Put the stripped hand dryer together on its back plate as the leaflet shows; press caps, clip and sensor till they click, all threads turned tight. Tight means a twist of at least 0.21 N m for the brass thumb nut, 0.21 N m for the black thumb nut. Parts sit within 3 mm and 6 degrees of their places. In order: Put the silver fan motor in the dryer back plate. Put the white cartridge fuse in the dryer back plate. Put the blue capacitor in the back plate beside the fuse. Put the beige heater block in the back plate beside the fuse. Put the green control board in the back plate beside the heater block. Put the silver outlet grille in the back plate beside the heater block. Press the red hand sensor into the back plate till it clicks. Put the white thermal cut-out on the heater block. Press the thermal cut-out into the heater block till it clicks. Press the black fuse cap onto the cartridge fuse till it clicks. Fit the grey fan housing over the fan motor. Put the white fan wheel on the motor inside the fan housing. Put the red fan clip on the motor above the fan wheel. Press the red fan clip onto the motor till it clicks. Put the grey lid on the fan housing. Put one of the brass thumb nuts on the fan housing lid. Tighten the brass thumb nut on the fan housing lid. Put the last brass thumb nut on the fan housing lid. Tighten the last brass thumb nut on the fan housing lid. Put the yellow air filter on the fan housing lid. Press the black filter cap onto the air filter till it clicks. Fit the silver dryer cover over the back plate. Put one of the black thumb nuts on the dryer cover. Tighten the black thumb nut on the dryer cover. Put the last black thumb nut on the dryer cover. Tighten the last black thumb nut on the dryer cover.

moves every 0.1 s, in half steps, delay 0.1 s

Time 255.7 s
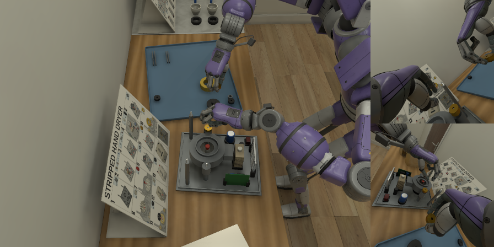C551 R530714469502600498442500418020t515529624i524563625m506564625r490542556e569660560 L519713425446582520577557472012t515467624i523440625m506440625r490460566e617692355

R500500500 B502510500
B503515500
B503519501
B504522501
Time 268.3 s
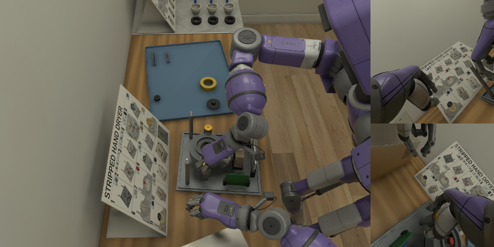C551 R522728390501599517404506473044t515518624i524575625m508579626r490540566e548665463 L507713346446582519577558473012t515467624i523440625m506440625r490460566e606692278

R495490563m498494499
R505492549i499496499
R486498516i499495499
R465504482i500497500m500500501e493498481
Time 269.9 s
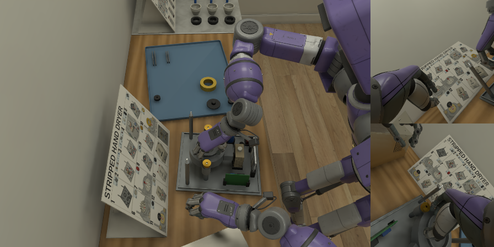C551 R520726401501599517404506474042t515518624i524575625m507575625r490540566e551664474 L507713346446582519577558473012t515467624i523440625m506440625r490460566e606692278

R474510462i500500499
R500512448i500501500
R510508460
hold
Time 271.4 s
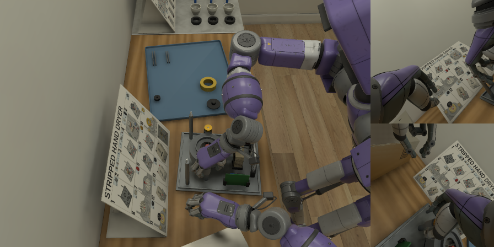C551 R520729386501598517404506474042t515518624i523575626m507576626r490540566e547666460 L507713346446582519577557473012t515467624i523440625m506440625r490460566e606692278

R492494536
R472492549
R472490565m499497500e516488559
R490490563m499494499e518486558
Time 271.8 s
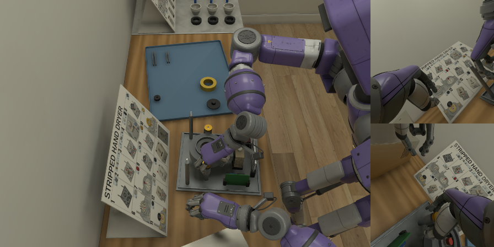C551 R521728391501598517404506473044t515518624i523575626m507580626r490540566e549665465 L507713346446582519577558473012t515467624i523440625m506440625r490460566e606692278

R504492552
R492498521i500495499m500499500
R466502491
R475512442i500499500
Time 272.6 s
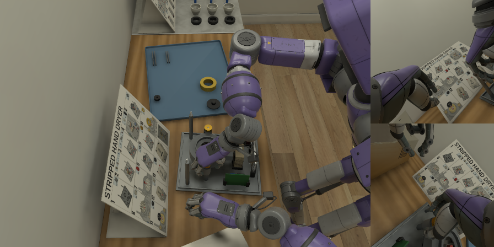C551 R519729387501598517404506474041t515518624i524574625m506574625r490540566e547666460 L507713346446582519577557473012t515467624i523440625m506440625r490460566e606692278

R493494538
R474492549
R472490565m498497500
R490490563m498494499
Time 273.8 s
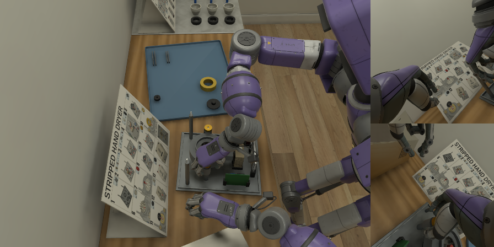C551 R520729387502598518404506474041t515518624i524575625m506574625r490540566e547666460 L507713346446582519577557473012t515467624i523440625m506440625r490460566e606692278

R493496538
R473492550
R474492564m498496500
R492490562
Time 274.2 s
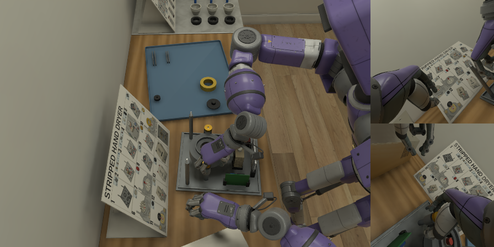C551 R521728392501598517404506473044t515518624i524575625m508580626r490540566e549665465 L507713346446582519577558473012t515467624i523440625m506440625r490460566e606692278

R504492552i499496500
R492496521i499494499e507492519
R466502491e495494484
R474510443m500499500e481504444
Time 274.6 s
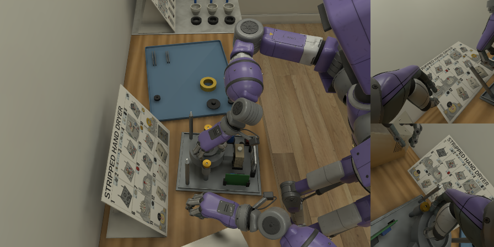C551 R520726401501599517404506474042t515518624i524575626m506576626r490540566e551664474 L507713346446582519577558473012t515467624i523440625m506440625r490460566e606692278

R509518402i500501500e473514406
R542514417e481512425
R553504464m501503500e493504471
R529498515e503498519
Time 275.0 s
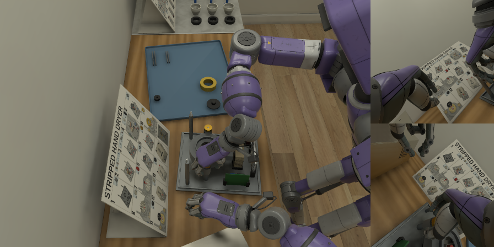C551 R520729387502598518404506474041t515518624i524574625m506574626r490540566e547665460 L507713346446582519577557473012t515467624i523440625m506440625r490460566e606692278

R492494536e507494538
R473492550e511492547
R467490568m497501500e516492559
R486492568m497495499e518490558
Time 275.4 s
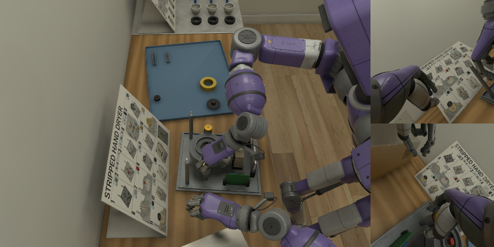C551 R521728391501599517404506473044t515518624i524575625m509579626r490540566e549665465 L507713345446582519577558473012t515467624i523440625m506440625r490460566e606692278

R504492554i499497500m498496499
R493496523m500499500
R467502490i499497500
R475512442i500499500
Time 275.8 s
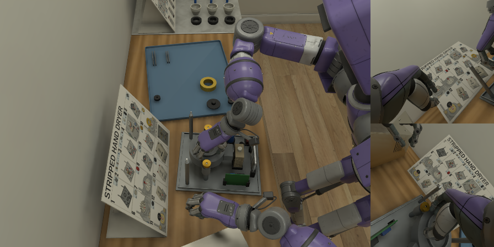C551 R519726401501599517404506474042t515518624i524575625m506575625r490540566e551663474 L507713346446582519577558473012t515467624i523440625m506440625r490460566e606692278

R507518403e473510406
R540514418i500501500
R551502465i500501500
R529498515m500501500
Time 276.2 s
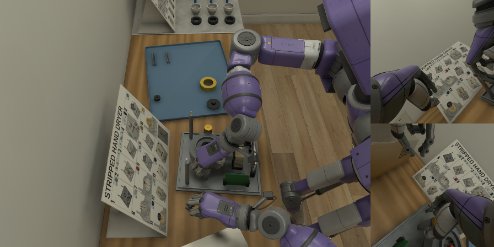C551 R520729387502598518404506474041t515518624i524574625m506574625r490540566e547665460 L507713346446582519577557473012t515467624i523440625m506440625r490460566e606692278

R493494538
R473492550
R467488568m498501500
R484490572m496496499
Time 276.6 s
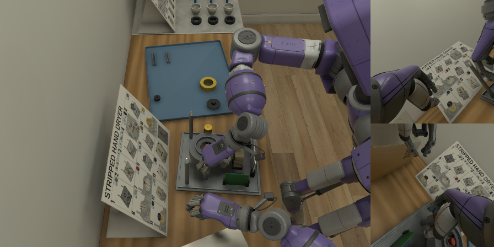C551 R522728390501599517404506473043t515518624i524575625m510578626r490540566e548665465 L507713345446582519577558473012t515467624i523440625m506440625r490460566e606692278

R504492554m498495499e516488544
R493496523i499494500
R467500493i500496500
R470508464i500499500m501500500
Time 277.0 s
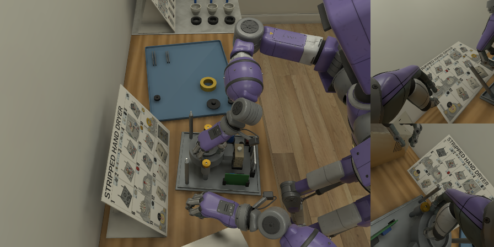C551 R519726401501599517404506474042t515518624i524575625m506575625r490540566e552663474 L507713346446582519577558473012t515467624i523440625m506440625r490460566e606692278

R496510448
R511506458
hold
Rm500501500
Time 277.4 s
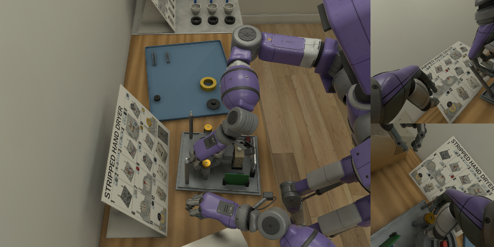C551 R517728393502598518404506474041t515518624i524574625m507574625r490540566e549665466 L507713346446582519577557473012t515467624i523440625m506440625r490460566e606692278

R497500499
hold
hold
R504506473e494498475
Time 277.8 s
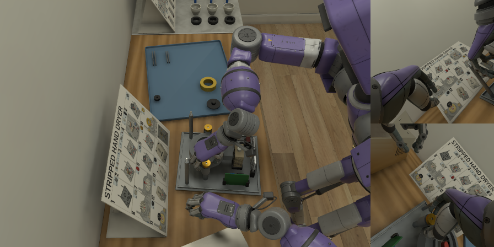C551 R517728393501598517404506474041t515518624i524574625m506574625r490540566e549665466 L507713346446582519577558473012t515467624i523440625m506440625r490460566e606692278

R513510454e490502454
R533508462m500502500e493502467
R542502495e500500496
R519498523m500499500
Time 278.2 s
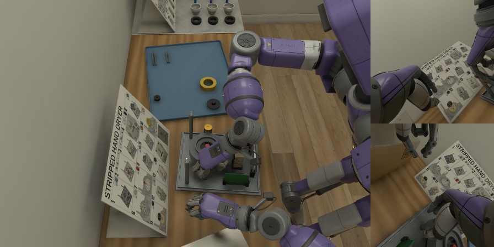C551 R521729387501598518404506474041t515518624i524574625m506575625r490540566e547666460 L507713346446582519577558473012t515467624i523440625m506440625r490460566e606692278

R487494539m500499500
R470492554
R470490571
R487490570m495497499
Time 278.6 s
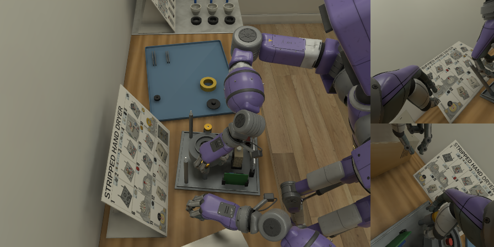C551 R520728393501599517404506473044t515518624i524574625m509580626r490540566e549665466 L507713345446582519577558473012t515467624i523440625m506440625r490460566e606692278

R503492553m497494499
R488498519i499493499m500499500e505492511
R468504483
R480512432i500499500
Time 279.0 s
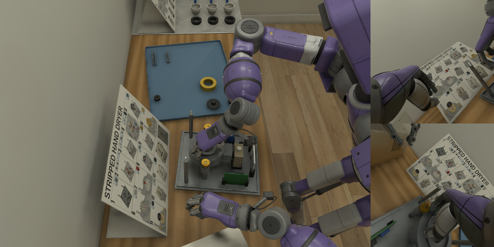C551 R517727401501598517404506474041t515518624i524574625m506575625r490540566e552664474 L507713346446582519577558473012t515467624i523440625m506440625r490460566e606692278

R514518399i500501500
R546512423e482508431
R549502481i500501500
R521496522
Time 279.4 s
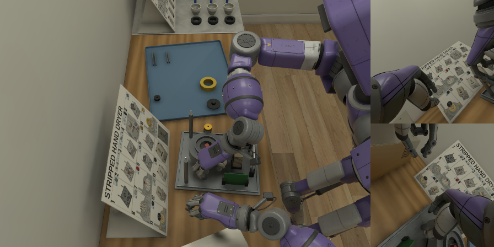C551 R520729387502598518404506474041t515518624i524575625m506574625r490540566e547666460 L507713346446582519577557473012t515467624i523440625m506440625r490460566e606692278

R487492539
R473492550
R472490568m498501500
R488492571m496497499e520488561
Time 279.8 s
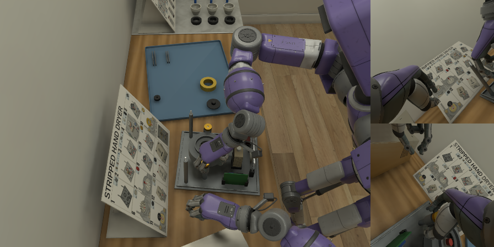C551 R520728393501599517404506473044t515518624i524575625m509581626r490540566e549665466 L507713345446582519577558473012t515467624i523440625m506440625r490460566e606692278

R503494553m498494499e516488544
R488498519i498492500m500499500
R466504488497500499500t500502500i499500500m500498500
R476506463481500500500t500503500i500499500
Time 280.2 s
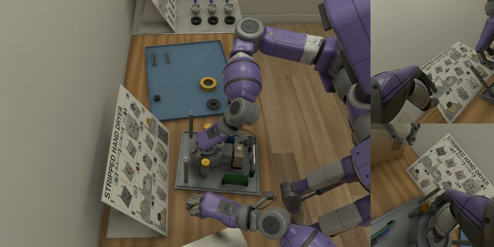C551 R517727401501599517404506474041t515518624i523575625m506575625r490540566e552664474 L507713346446582519577558473012t515467624i523440625m506440625r490460566e606692278

R502508454466500503500t501515497i500494499m500493498r500500499
R513504468472500504500t500503500i500495500m500497500r500500501
Ri500499500m500500501r500500501
Rt500509498i500495499m500495499r500500499
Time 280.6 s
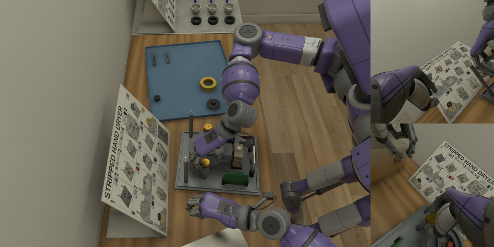C551 R517728394500600500404500473029t516527623i523571625m506570624r490540566e552668475 L507713346446582519577558473012t515467624i523440625m506440625r490460566e606692278

Rt502522494i499489498m500489497r500500497
Rt500496501i500500501m500501501r500500501
Rt499490502m500503501r500500502
Rt499489502i501506501m500503501
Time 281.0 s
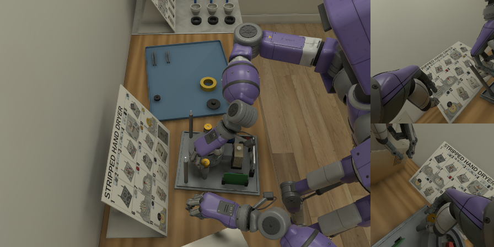C551 R517728393500600500404500473021t516531623i523566624m506569625r490540564e552669475 L507713346446582519577558473012t515467624i523440625m506440625r490460566e606692278

Rt500495501i500502500
Rt500499500
R498500504t500501500m500499500
R494500506t500505500i500497500m500496500
Rt500511500i500491500m500491500
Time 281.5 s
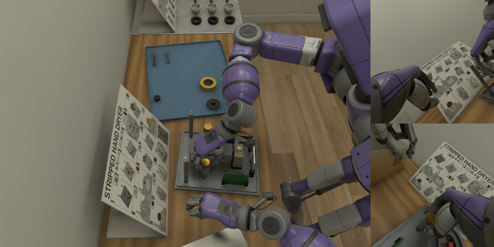C551 R517728394500600500404500473035t515522625i523571625m506571626r490540566e552669475 L507713346446582519577557473012t515467624i523440625m506440625r490460566e606692278

Rt500504500i500495500m500497500
Rt501511497i500495499m500494498r500500498
Rt502522492i499490497m500489495r500500497
Rt504534485i498484494m499483492r500500497
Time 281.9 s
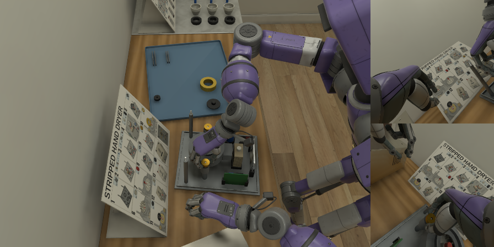C551 R516728394500600500404500473022t515529625i524566626m506566626r490540566e552669475 L507713346446582519577557473012t515467624i523440625m506440625r490460566e606692278

R500500500500502500500i498484494r500500497
R500500500500514500500t504533485i497483493m499483492r500500497
R499498498500528500500i497483494r500500497e491494478
R499498498500548500500m500484493r500500497
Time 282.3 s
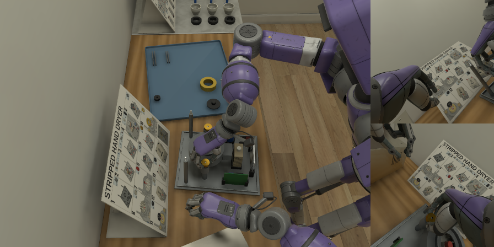C551 R516728394500600500403500476017t515532624i524564625m505564624r490540562e552669475 L507713346446582519577558473012t515467624i523440625m506440625r490460566e606692278

R498500501500562500500r500501497
R498500501500568500500
R498500501500566500500e486506440
R498500501501556502500t511533485r500501498
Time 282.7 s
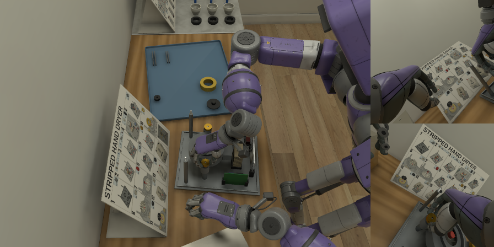C551 R516728394500600499401500515017t510532623i525563625m505564625r490541558e549670466 L507713346446582519577557473012t515467624i523440625m506440625r490460566e606692278

R498498501503542501500
R501498502502524499500
Rt514533485r500501499
hold
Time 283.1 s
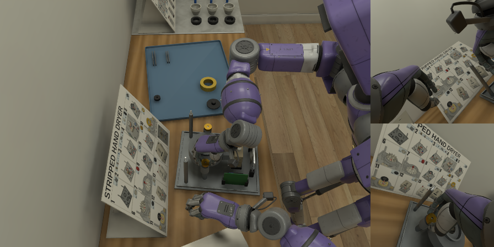C551 R516728394500600500410500544016t508532623i525563625m505564625r490542556e547671458 L507713346446582519577557473012t515467624i523440625m506440625r490460566e606692278

Rt515532486
R500500500500502500500
R500500500500508500500
R500500500500516500500t515532486m500485494
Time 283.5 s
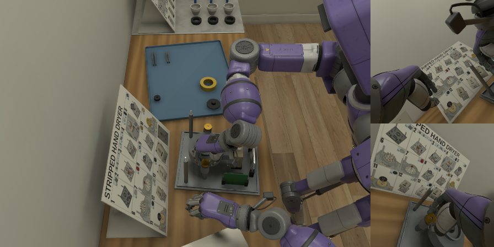C551 R516728394500600500411500545016t510532623i525563625m505563625r490543556e547671457 L507713346446582519577558473012t515467624i523440625m506440625r490460566e606692278

R500500500500524500500
R500500500500532500500e496492472
R499500498500536500500e496480467
R499500498500536500500t516531486i496484494m500486494e496476464
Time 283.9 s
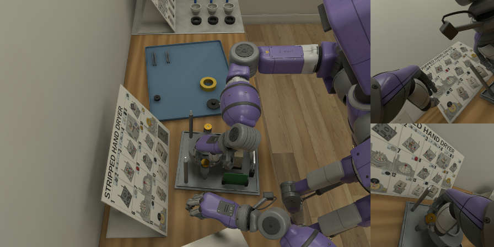C551 R516728394500600500418500558017t510532623i525563625m505563625r490543556e547672454 L507713346446582519577557473012t515467624i523440625m506440625r490460566e606692278

R499500498500530500500e498482471
R499500498500524500500
Rt517531486
hold
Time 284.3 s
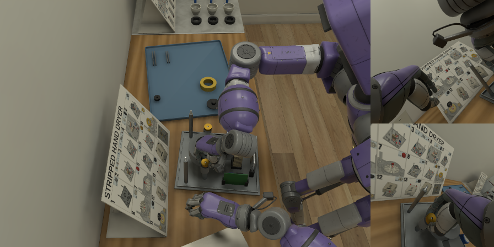C551 R516728394500600500432500573017t510531623i524563625m505563625r490543556e546668448 L507713346446582519577557473012t515467624i523440625m506440625r490460566e606692278

hold
R499500498500508500500e500488493
R499500498500514500500t518532486e500484486
R499500498500522500500e500482478
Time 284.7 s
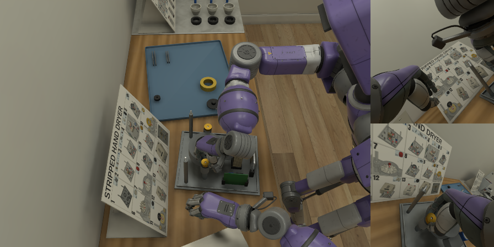C551 R516728394500600500435500576017t510531623i524563625m505563625r490543556e546667448 L507713346446582519577558473012t515467624i523440625m506440625r490460566e606692278

R499500498499528498500e501480476
R499500498499526498500
R497500499500520500500t519531485i497483493e501488483
R496500498
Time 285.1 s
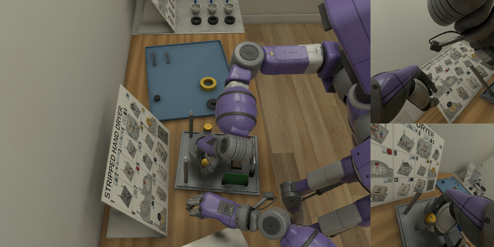C551 R516728394500600500448500585016t511532623i524564625m505561624r490543556e546664444 L507713346446582519577558473012t515467624i523440625m506440625r490460566e606692278

Rt519531486i496482493m501490495
hold
hold
R493500497498508501500
R493500497498514501500e501490487
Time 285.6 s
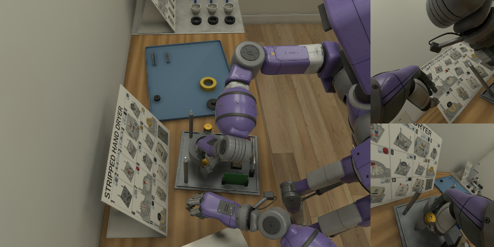C551 R517728394500600501450500587016t511532623i524565625m506561624r490543556e546663442 L507713346446582519577558473012t515467624i523440625m506440625r490460566e606692278

R493500497500522500500e503482479
R493498497500526500500
R493498497498526501500
R493500497498520501500
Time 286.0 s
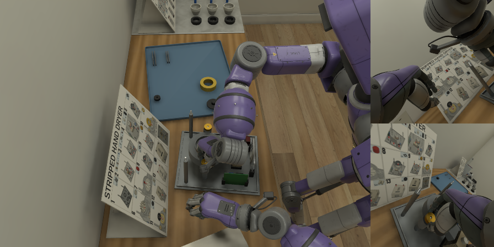C551 R517728394500600501461499592016t511532623i524565625m506561624r490543556e547661439 L507713346446582519577558473012t515467624i523440625m506440625r490460566e606692278

R493500497500512500500
hold
Ri496480493
hold
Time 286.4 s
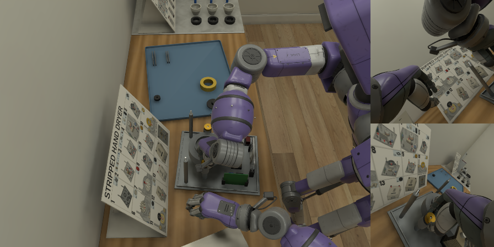C551 R516728394500600501469500595016t511532623i524565625m506561624r490543556e547662438 L507713346446582519577558473012t515467624i523440625m506440625r490460566e606692278

Rt513524491i497484495m500492497
Rt505508498i500494498m500498499
Rt499499500i502500500m500502501
Rt500498500i501501500m500503501
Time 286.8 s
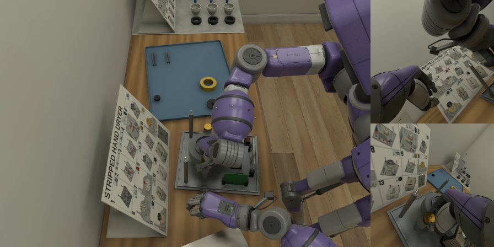C551 R517728394501600501470499595016t511532623i522566625m506560624r490543556e547662438 L507713346446582519577558473012t515467624i523440625m506440625r490460566e606692278

R493500497498500501500t501498500i501501500m500503500
Rt502498500i501502500m500503500
Rt503494500i501505500m500506500r500499502
R497500499t504490500i500508500m501510500r500499505
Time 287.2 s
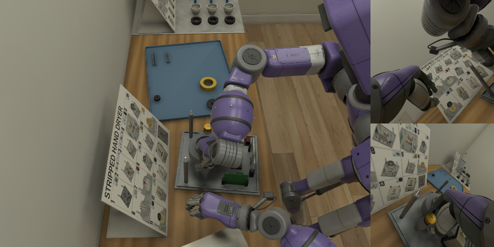C551 R516728394500600500470500596022t509529624i524568626m506564625r490543556e547662438 L507713346446582519577558473012t515467624i523440625m506440625r490460566e606692278

Rt504491501i500505500m501510500r500499505
Rt503496501i500501500m501505501r500499506
R500496500m500503501r500499505
R500474500r500499504e503468498
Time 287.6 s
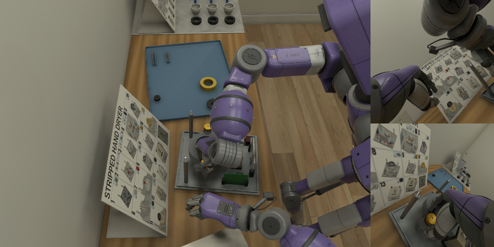C551 R516728394500600500470500595040t514519624i524575626m507573624r490541561e547662437 L507713346446582519577558473012t515467624i523440625m506440625r490460566e606692278

R503450508500496500500t500499500i500502500m500505501e506438506
R514446541500484500500m500502500r500500501e508428550
R527462580500468500500t500498500r500500501e509444603
R535480615500456500500t500496500i500503500m500502500e520440632
